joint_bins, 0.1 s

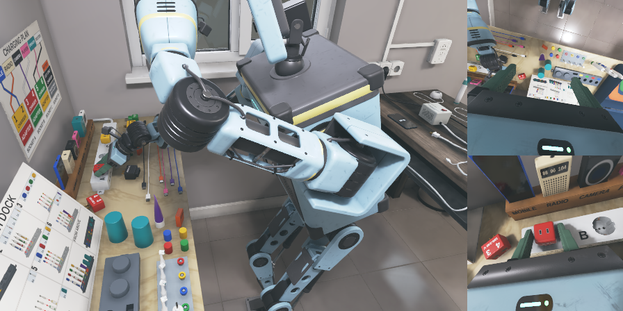R joints 48 32 -28 92 -163 57 30, 652 -304 861, 78 0 -63, 0 -100 0, 49. L joints 134 3 -66 85 -67 115 -87, 364 -35 1267, 0 0 -100, 0 100 0, 110. Torso joints 454. Base. Camera 393 699 1580, -20 -79 -58, -97 23 2

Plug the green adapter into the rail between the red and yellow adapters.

128 129 128 130 130 130 127 114 128 128 128 128 128 128 128 255 128 128 128 128
